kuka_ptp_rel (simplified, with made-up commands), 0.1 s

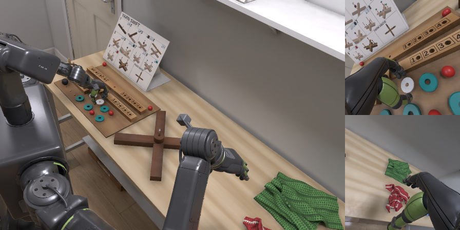R joints 89 66 -52 111 -103 97 -140, 458 -315 366, 0 0 -100, 100 0 0, 96, tips 15 -12 123, 21 106 124, 4 106 125, -13 107 122, -28 104 102. L joints 85 99 -117 116 34 -42 74, 349 499 35, 0 0 -100, -89 -45 0, 45, tips 15 -17 124, 23 -76 125, 6 -77 125, -10 -40 66, -21 -39 60. Torso joints 426. Base. Camera 74 -659 1023, 39 63 -67, 89 -45 9

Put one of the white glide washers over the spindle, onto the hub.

L: PTP_REL {A1 -0.01, A2 0.02, A3 -0.04, A4 0.06, A5 -0.09, A6 -0.01, A7 0.08}
L: GRIP(49.1)
L: SET_index({index_x 0.9, index_y -1.4, index_z -0.1})
